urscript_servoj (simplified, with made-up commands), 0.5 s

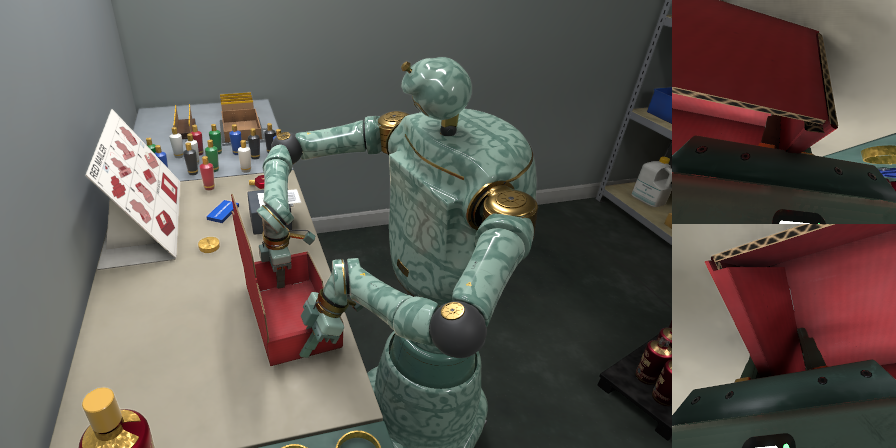R joints 87 28 -94 98 111 -103 108, 467 -113 22, 1 -5 -100, 7 100 -5, 38. L joints 88 41 -102 118 71 -86 108, 489 151 24, 47 -3 -88, 6 100 -1, 11. Torso joints 335. Base. Camera 731 879 875, -33 -76 -56, -92 39 1
right: servoj([1.5247, 0.4864, -1.6457, 1.7132, 1.9418, -1.8005, 1.8828])
right: rq_move(166)
left: servoj([1.5353, 0.7239, -1.7809, 2.0640, 1.2461, -1.4926, 1.8880])
left: rq_move(230)
set_torso([0.335])
set_base([0.000, 0.000, 0.0000])

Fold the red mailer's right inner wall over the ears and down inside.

right: servoj([1.4898, 0.5647, -1.5965, 1.7578, 1.9105, -1.7338, 1.8122])
right: rq_move(211)
left: servoj([1.5025, 0.7236, -1.7925, 2.0596, 1.1657, -1.4774, 1.9109])
left: rq_move(233)
set_torso([0.334])
set_base([0.000, 0.000, -0.0002])
